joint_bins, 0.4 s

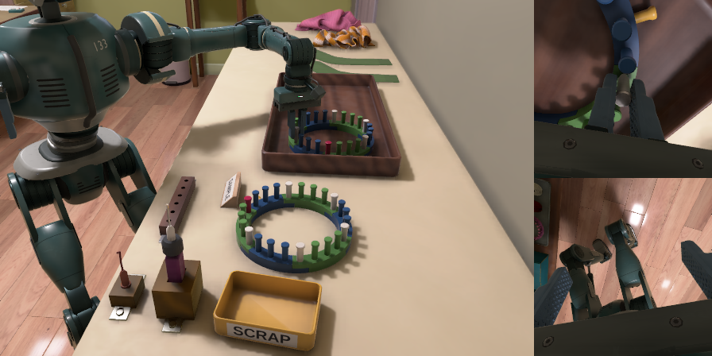R joints 121 66 -82 127 -57 110 -96, 293 -252 227, 0 0 -100, -28 -96 0, 110. L joints 83 83 -79 108 90 -94 2, 387 430 58, 1 0 -100, -38 -92 0, 14. Torso joints 330. Base. Camera 1136 -317 554, -65 56 -52, 65 76 0

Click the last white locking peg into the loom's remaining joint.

128 127 128 127 128 128 128 255 122 128 125 127 125 137 127 1 128 128 128 128
